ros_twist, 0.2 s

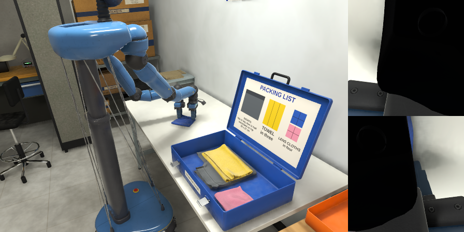R 596 -7 28, 1 1 -100, 82 58 2, 26. L 529 85 28, 1 1 -100, -82 -57 -2, 24. Base. Camera -447 -1327 850, 49 76 -43, 82 -57 -7

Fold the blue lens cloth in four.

right_twist: {linear: {x: 0.031, y: 0.025, z: 0.018}, angular: {x: 0.02, y: -0.06, z: 0.00}}
right_gripper: {position: 0.026}
left_twist: {linear: {x: 0.033, y: 0.024, z: 0.021}, angular: {x: 0.02, y: -0.04, z: 0.00}}
left_gripper: {position: 0.024}
cmd_vel: {linear: {x: 0.000, y: 0.000}, angular: {z: 0.00}}
